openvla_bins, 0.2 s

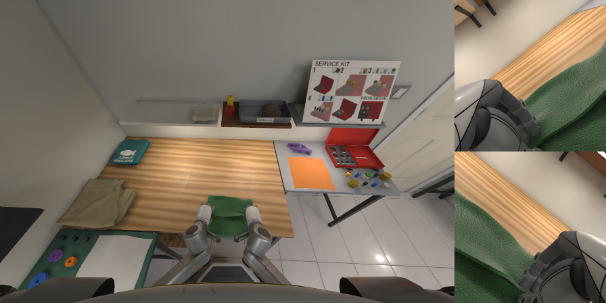R 107 343 803, 0 50 87, 0 -87 50, 3, tips 17 42 133, 25 61 135, 6 62 135, -11 58 132. L -92 338 806, 2 50 87, -8 87 -49, 15, tips 16 -35 134, 25 -66 136, 7 -66 136, -11 -66 131. Base. Head 0 48. Camera 848, 0 -67 -74

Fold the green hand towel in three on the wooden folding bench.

128 128 128 128 128 128 2 128 126 128 128 129 128 128 128 128 128 128 128 128 128 128 128 128 128 61 128 131 128 128 126 128 128 126 127 128 126 128 128 128 128 128 128
